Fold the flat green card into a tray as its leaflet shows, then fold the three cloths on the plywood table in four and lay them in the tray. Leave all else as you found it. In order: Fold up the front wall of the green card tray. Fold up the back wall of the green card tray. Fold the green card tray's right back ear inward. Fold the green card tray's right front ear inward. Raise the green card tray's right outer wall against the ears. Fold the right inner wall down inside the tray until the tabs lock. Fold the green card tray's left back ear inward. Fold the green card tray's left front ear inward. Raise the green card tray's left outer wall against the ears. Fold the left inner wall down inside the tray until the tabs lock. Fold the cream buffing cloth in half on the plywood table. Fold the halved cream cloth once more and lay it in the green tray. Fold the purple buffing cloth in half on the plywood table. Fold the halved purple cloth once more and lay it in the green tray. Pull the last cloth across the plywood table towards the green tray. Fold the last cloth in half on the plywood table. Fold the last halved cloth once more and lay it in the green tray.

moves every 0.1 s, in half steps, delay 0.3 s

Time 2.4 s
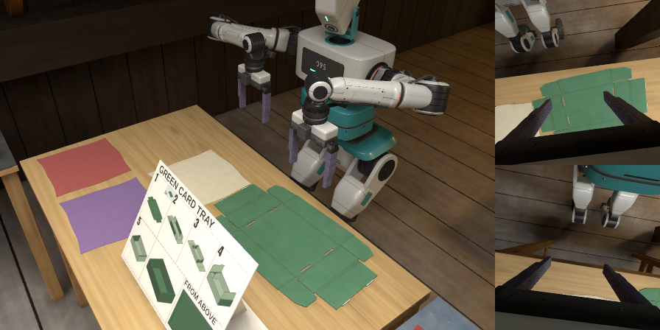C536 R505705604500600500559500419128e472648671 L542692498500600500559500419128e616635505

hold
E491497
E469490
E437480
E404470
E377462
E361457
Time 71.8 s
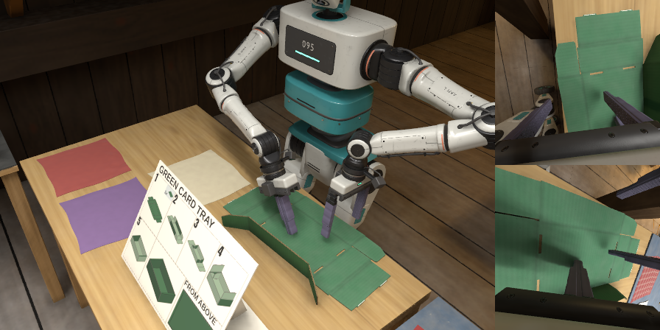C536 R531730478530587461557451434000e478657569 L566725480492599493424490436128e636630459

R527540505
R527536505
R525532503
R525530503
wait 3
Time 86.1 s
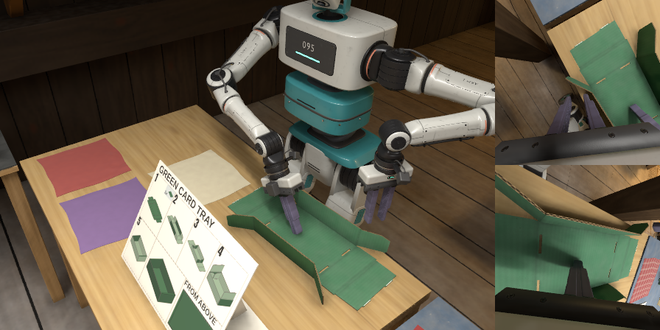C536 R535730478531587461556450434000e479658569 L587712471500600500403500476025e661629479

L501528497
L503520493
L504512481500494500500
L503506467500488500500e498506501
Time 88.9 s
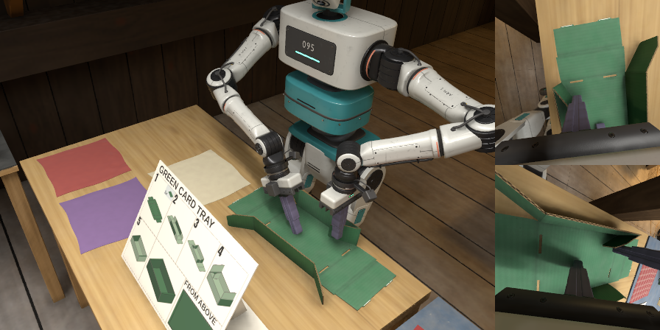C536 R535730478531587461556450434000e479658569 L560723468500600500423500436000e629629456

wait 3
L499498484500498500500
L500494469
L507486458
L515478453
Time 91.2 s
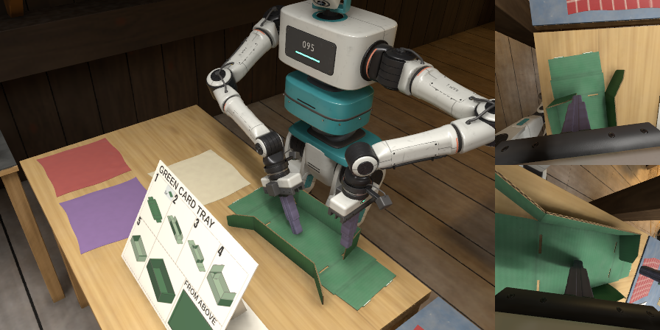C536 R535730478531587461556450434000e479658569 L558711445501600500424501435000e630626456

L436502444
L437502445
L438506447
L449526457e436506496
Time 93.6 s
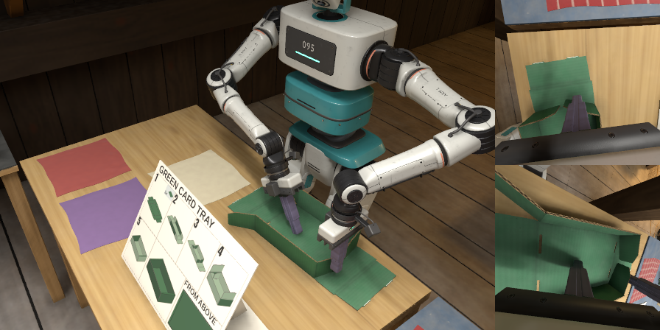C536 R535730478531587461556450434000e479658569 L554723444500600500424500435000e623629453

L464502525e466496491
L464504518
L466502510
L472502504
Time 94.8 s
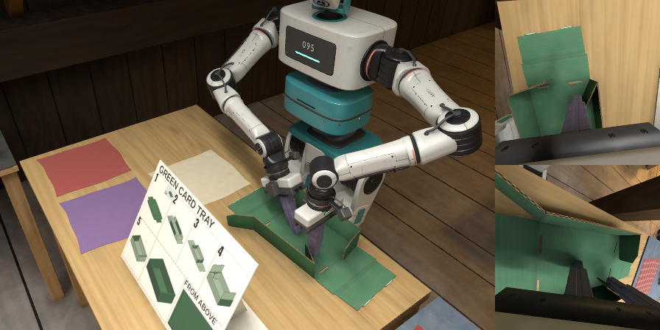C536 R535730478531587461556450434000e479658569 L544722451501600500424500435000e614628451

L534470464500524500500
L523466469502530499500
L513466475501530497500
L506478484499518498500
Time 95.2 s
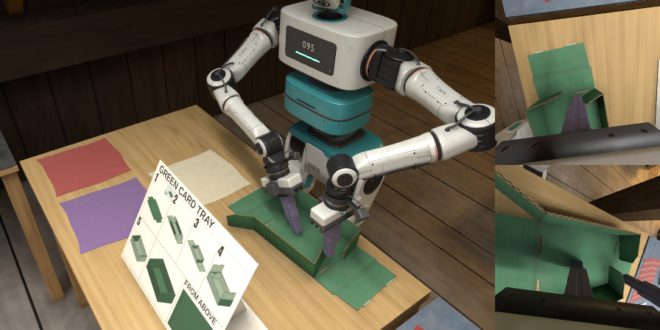C536 R535730478531587461556450434000e479658569 L553716445499600500417500444000e624627454

L503494493500506500500
hold
hold
hold
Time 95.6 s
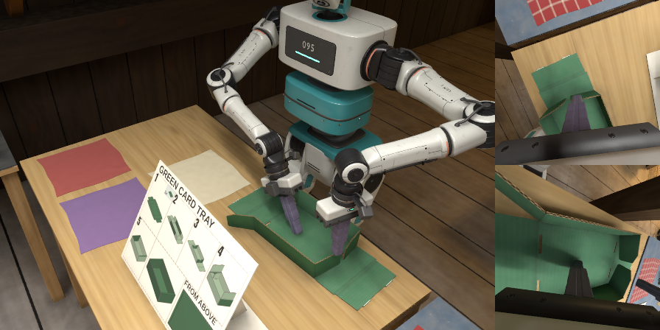C536 R535730478531587461556450434000e479658569 L555711442500600500410500457000e627626455

hold
L504504495500506500540
L511504491500514500540
L518504487500524500540
L524504485500530500540
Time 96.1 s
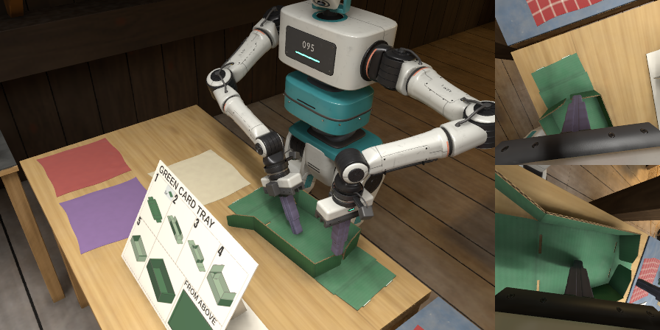C536 R535730478531587461556450434000e479658569 L555711442500600500409500458000e627626455

L525504484500532500540
L525504484500534500540
L525506484502534499534
L524506485502532499500
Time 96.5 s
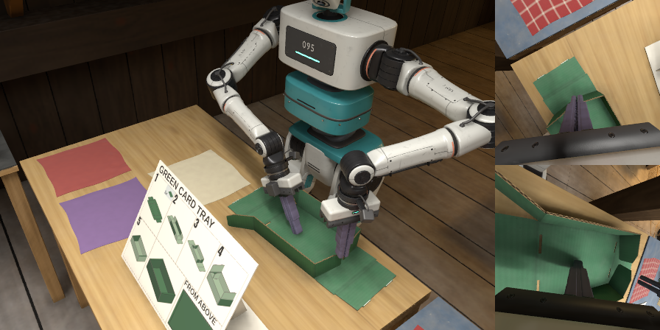C536 R535730478531587461556450434000e479658569 L559711440500600500403500476025e631627456

L524504485500532500500
L524504485500534500500
L522508486500534500500
L519512485500532500500
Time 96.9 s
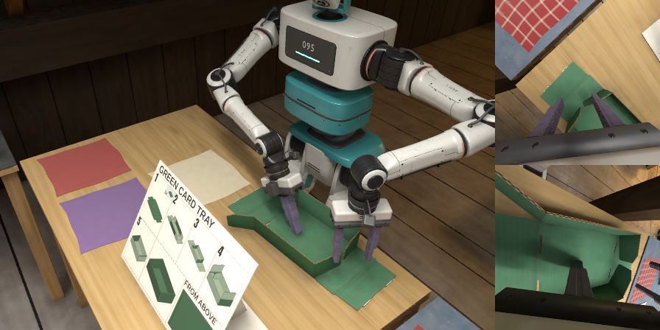C536 R535730478531587461556450434000e479658569 L564712437500600500400500501069e635627458

L519516488501532502500
L515520490501532502500
L514522491501534502500
L512526493502534503500
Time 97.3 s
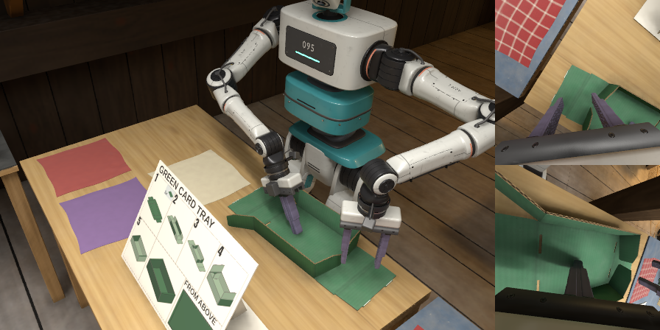C536 R535730478531587461556450434000e479658569 L569714434500600500403500526069e638628460

L510528494504532502500
L508526495501532502500
L508526495501534502500
L510526494502532503500
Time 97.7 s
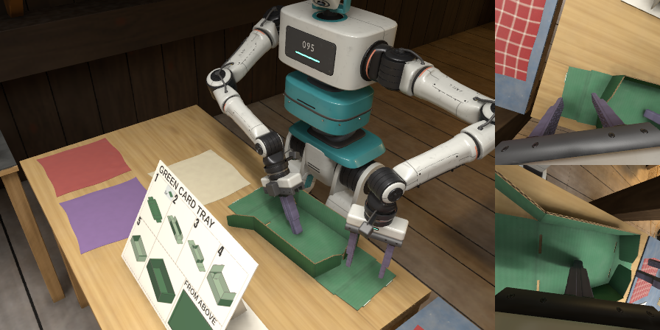C536 R535730478531587461556450434000e479658569 L572718433498600502413498549069e639628460

L507528493502530503500
L508530495501526502500
L505530497500516500500
L502530499
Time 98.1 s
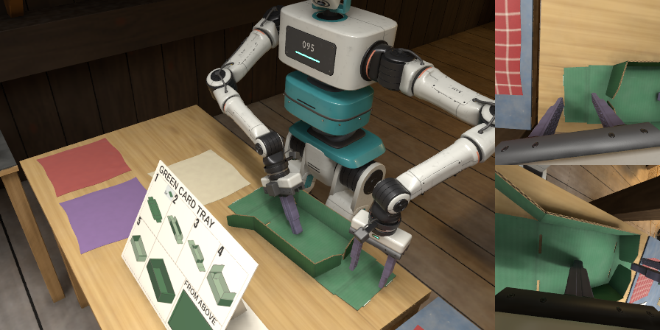C536 R535730478531587461556450434000e479658569 L574724432497600503428496569069e639629460

L499524498
L499518498
L497512499
L497510502
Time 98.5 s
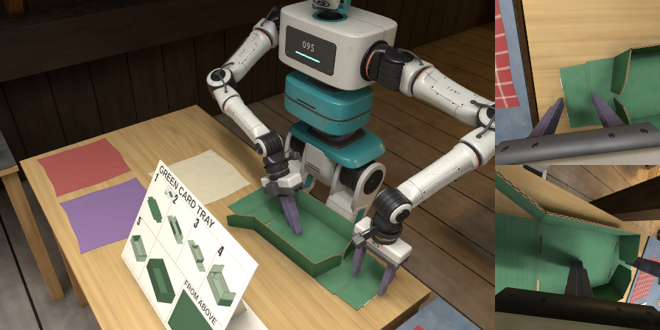C536 R535730478531587461556450434000e479658569 L575730432497600504435495576069e637630459

L495510503e497496495
L494510506e494494494
L491508508
L491508508
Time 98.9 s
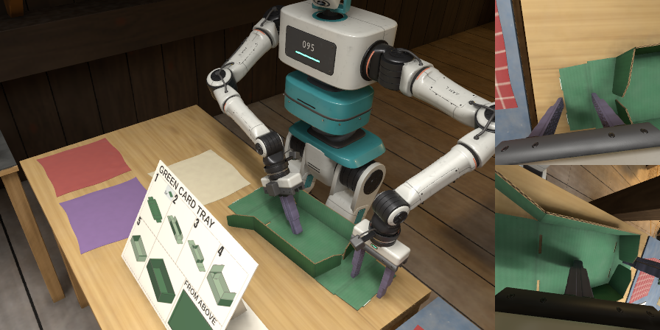C536 R535730478531587461556450434000e479658569 L575730432498600503435496576070e636629459

L494508506
hold
hold
hold
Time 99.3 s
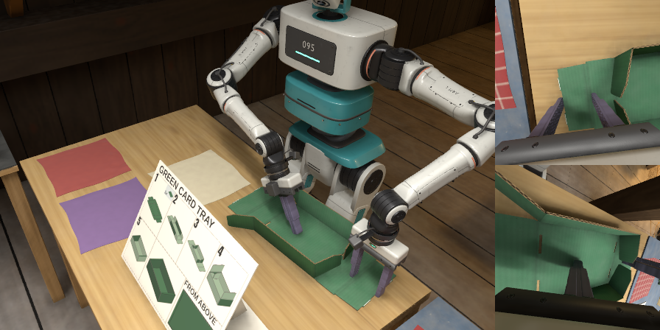C536 R535730478531587461556450434000e479658569 L574730432498600503435497576070e636629459

hold
L491480508508500505500
L487454513510500508500
L479440523512500511500
L469442534516500514500
L463456542517500513500
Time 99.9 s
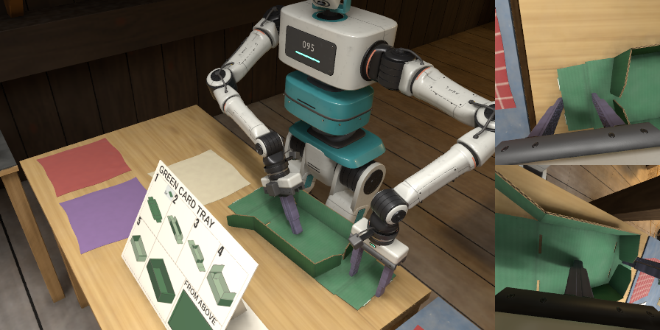C536 R535730478531587461556450434000e479658569 L574727433497600505435494576072e638628460

L459470547515502512500
L461486546514502510500
L467500537513500509500
L479506523510500508500
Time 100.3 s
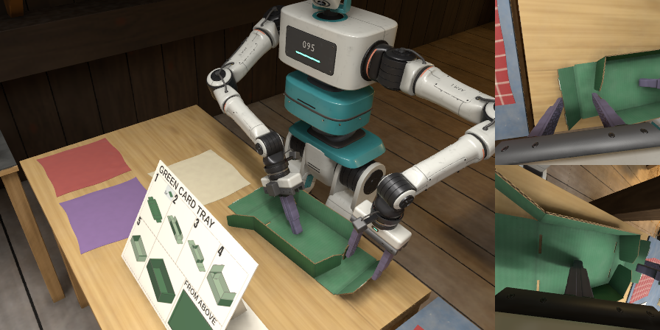C536 R535730478531587461556450434000e479658569 L569715438490599512435484575071e641628461

hold
hold
hold
L509508487
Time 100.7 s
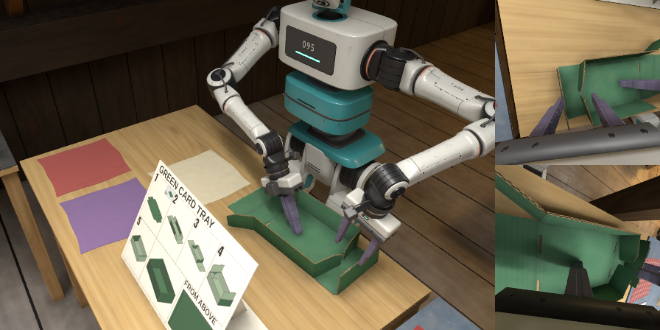C536 R535730478531586461556450434000e479658569 L563713445485597517437477574069e640628461

L518510477
L525514468
L528520466
L525522468
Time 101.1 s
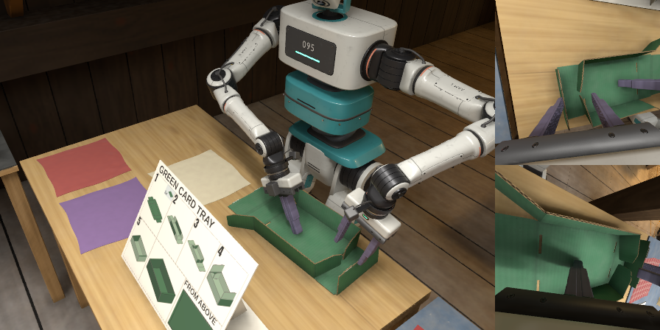C536 R535730478531586461556450434000e479658569 L565713443485597518437476574069e641628462

L521522473
L520514476
L518506477
L518500477
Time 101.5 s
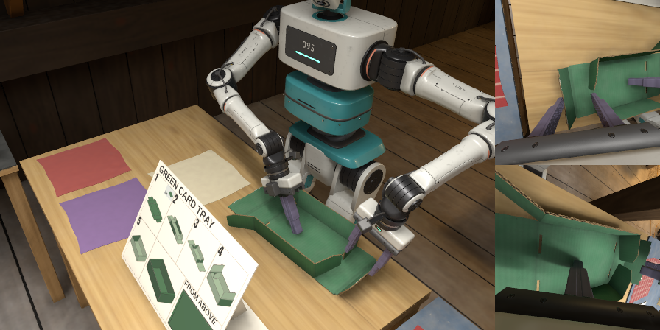C536 R535730478531587461556450434000e479658569 L570716437484597518437476574070e642628462

L518498477
L513500483
L505502492
hold
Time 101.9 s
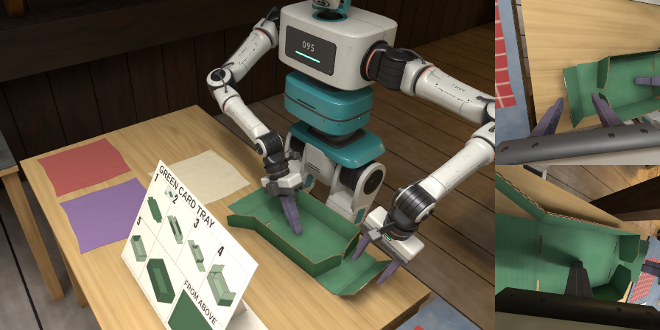C536 R535730478531587461556450434000e479658569 L575717432484597519437475574069e642628462

L499502498
hold
hold
hold
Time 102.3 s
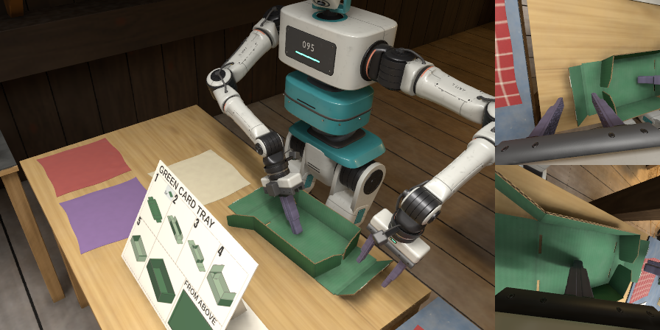C536 R535730478531587461556450434000e479658569 L576716431484597519437476574069e642628462

hold
L499502498
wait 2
L501500494500500500466
L505498490
L518502477503500501500
L530506465504500502500
L530512462504500502500
L525520465504500502500
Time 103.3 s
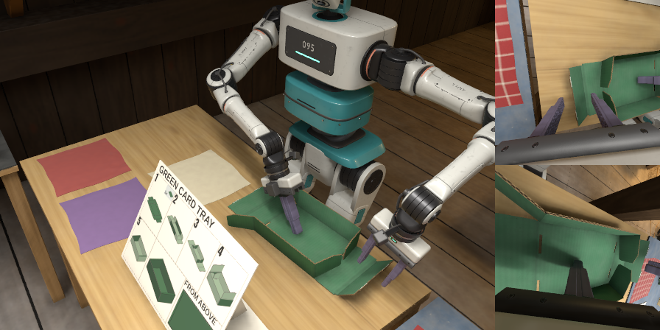C536 R535730478531587461556450434000e479658569 L576716430484597519437475574045e642628462

L517536478504500502500
L508546490502500503500
L500544500505500504500
L494534506508500505500
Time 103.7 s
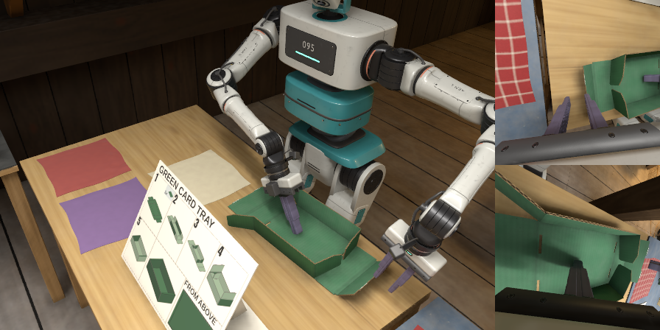C536 R535730478531587461556450434000e479658569 L582719422482596522437472573035e640629461

L485516514514500510500
L481500522521500518500
L479492523526500522500
L477488524527500523500e474506486
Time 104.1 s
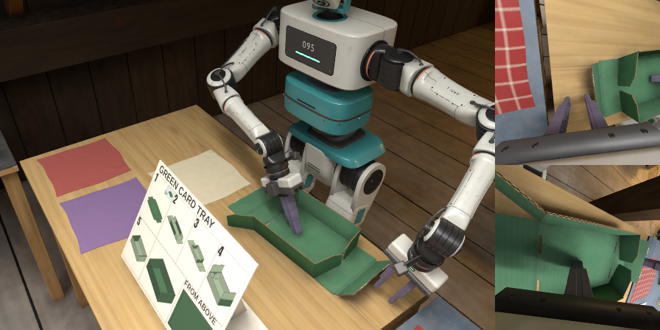C536 R535730478531587461556450434000e479658569 L582727423478594527439466571035e636630459

L474484526528500525500
L472482527528500525500
L472484530529500524500
L471484533528500522500
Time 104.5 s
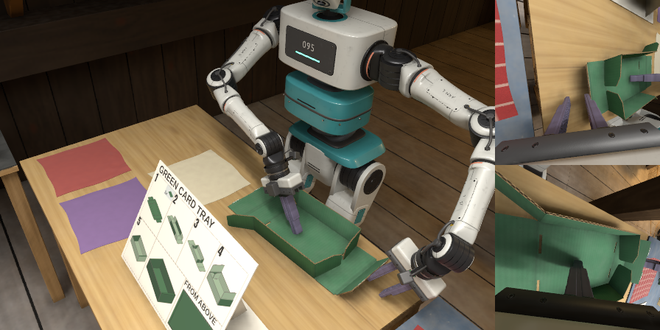C536 R535730478531587461556450434000e479658569 L577724429462580545448441561035e631632457

L469488534524498520500
L469490534520500516500
L468492535513500509500
L468496535505500504500
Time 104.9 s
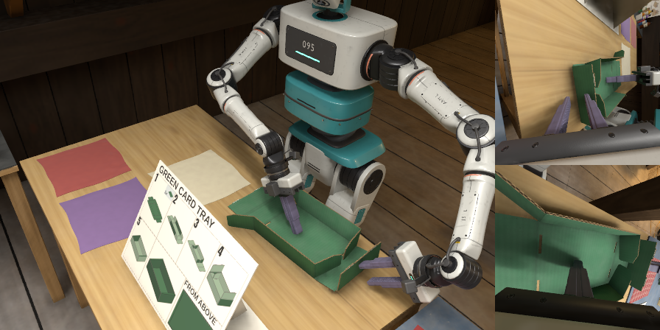C536 R535730478531587461556450434000e479658569 L571720436450564558458423549035e626637455

L469496534500500500500
L472496530494500494500
L475498528487500487500
L477500527481502481500
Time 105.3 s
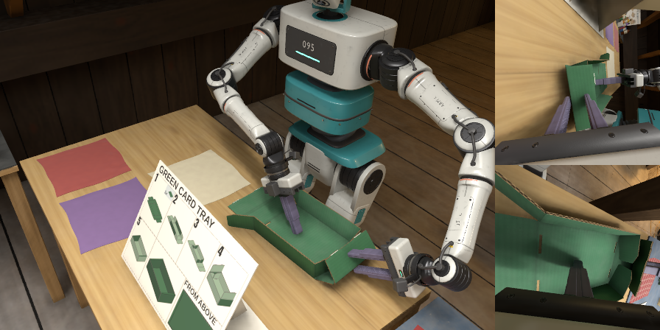C536 R535730478531587461556450434000e479658569 L565718443446556563463417543035e628636456

L478504526477502479500
L481506522478500481500
L489506512485500488500
hold
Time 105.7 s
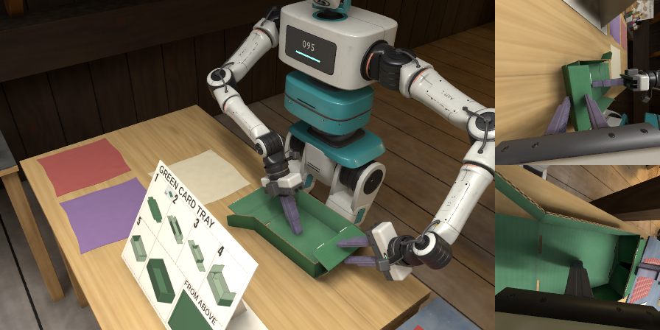C536 R535730478531587461556450434000e479658569 L559717449453569556455427552037e635631459

hold
hold
L498510501491500489500
L496512505477500479500
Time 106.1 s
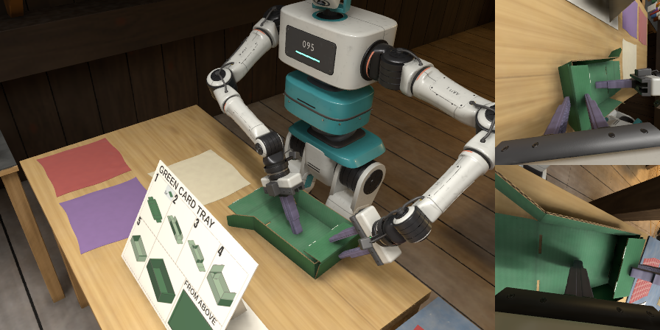C536 R535730478531587461556450434000e479658569 L557717452459577549450436559036e637630459

L496514505472500475500
L498514501472500475500
L501516497472500475500
L502516496478500481500
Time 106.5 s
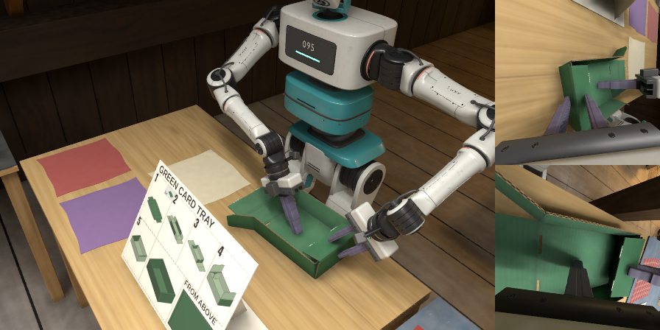C536 R535730478531587461556450434000e479658569 L556718453466585540445448565036e638629460

L502512496489500490500
hold
hold
L501502497500500500500
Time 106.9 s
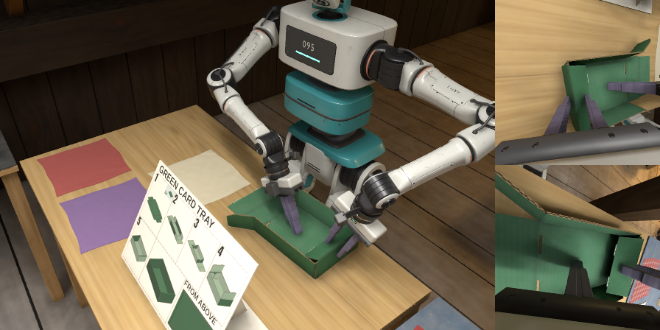C536 R535730478531586461556450434000e479658569 L556720453480595524439468572036e636629459

hold
hold
L501504497
hold
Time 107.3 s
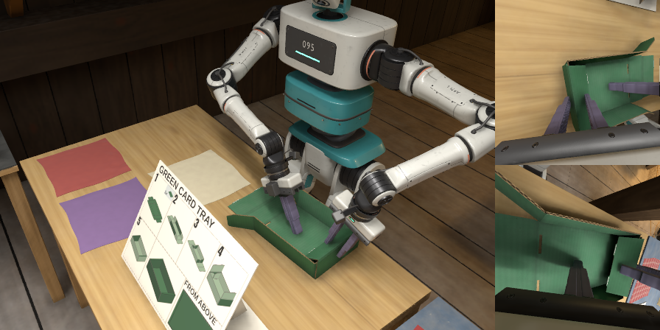C536 R535730478531587461556450434000e479658569 L556719454480595524439469572036e636629459

L501504497500500500494
hold
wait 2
L497504499502500499494
hold
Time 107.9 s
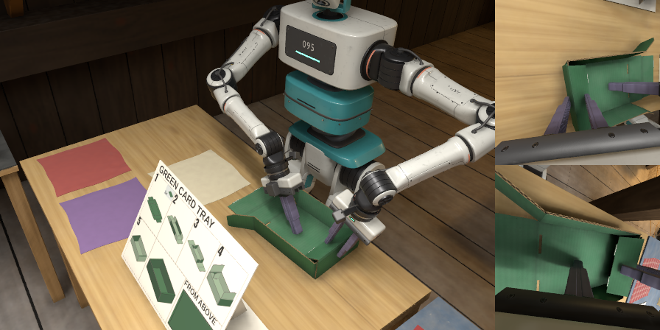C536 R535730478531587461556450434000e479658569 L556720453480595523438469572032e637629459

L497502502501500502494
hold
L495502503503500501494
hold
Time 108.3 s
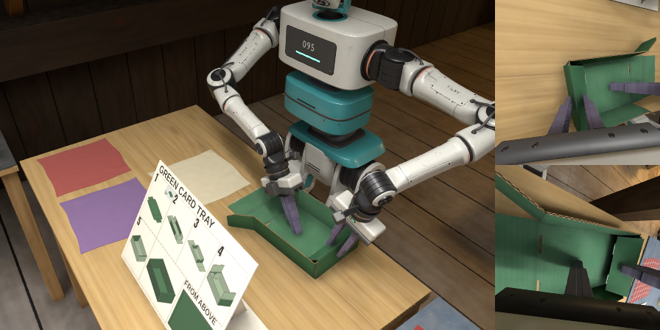C536 R535730478531587461556450434000e479658569 L557720453480595523438470572026e637629459

L493500504503502501494
hold
hold
L494500506502500503500
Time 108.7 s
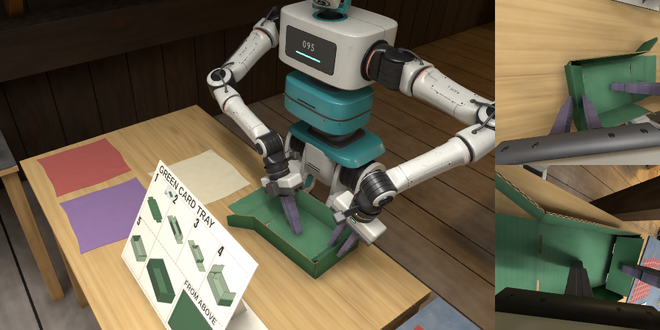C536 R535730478531587461556450434000e479658569 L557720452481595523438470573022e636629459

L494500506502500503494
hold
hold
L496502500502500499510
